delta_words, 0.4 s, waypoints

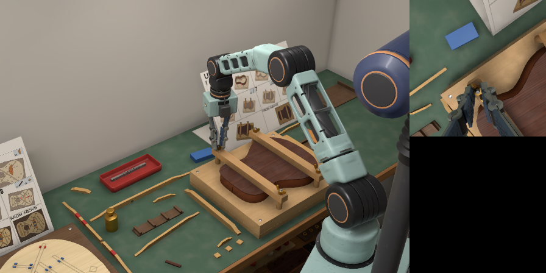R 60 1131 1599, -1 100 0, 94 1 33, 14. Base. Camera 1216, 1 57 82, 100 -1 0

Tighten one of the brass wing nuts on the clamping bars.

R up 1 cw 44 close 14 B500500500
